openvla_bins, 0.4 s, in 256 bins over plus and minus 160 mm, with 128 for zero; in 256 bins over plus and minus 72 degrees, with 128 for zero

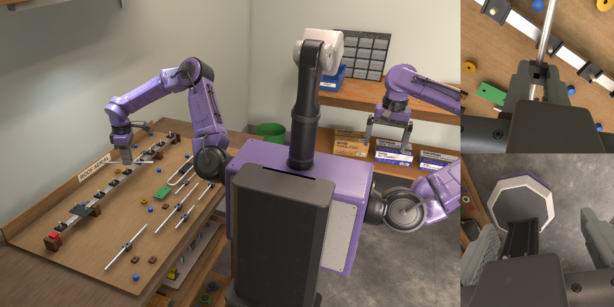R 479 -30 1116, 1 85 52, 92 20 -35, 94. L -391 24 1370, 0 85 52, -1 -52 85, 19. Base. Camera 859, -1 -85 -52

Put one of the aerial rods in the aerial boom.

128 128 128 128 128 128 255 121 126 135 128 151 142 0 128 128 128
